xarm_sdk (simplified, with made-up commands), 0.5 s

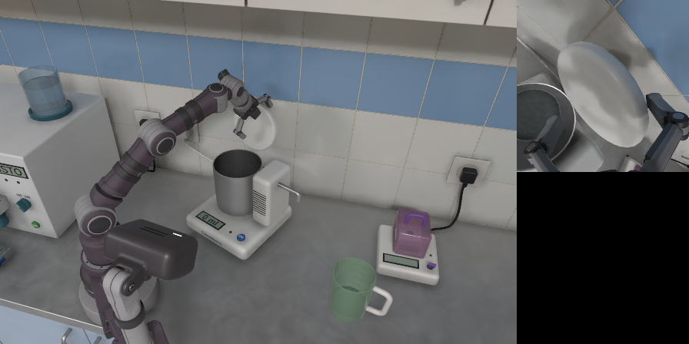R 424 123 279, 52 38 -76, 80 10 60, 92. Camera 0 -638 779, 39 69 -61, 87 -49 0
arm.set_servo_cartesian([423.6, 123.1, 278.5, 141.9, -14.5, 108.3])
arm.set_gripper_position(850)

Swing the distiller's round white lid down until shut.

arm.set_servo_cartesian([321.9, 85.3, 262.7, 155.9, -11.6, 98.2])
